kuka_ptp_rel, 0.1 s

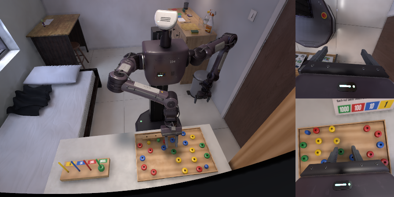R joints 105 19 -110 99 -68 -18 -10, 560 -43 869, 50 -1 -87, -1 -100 0, 44. L joints 63 118 -143 130 -14 -27 74, 53 381 643, 0 -1 -100, 0 100 -1, 110. Torso joints 632. Base. Camera 976 -221 1697, -70 8 -71, 12 99 -1

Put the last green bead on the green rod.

R: PTP_REL {A1 -1.59, A2 -1.33, A3 -0.69, A4 -1.16, A5 0.96, A6 -1.25, A7 0.17}
L: PTP_REL {A1 0.00, A2 0.01, A3 -0.03, A4 0.04, A5 0.04, A6 -0.05, A7 -0.02}
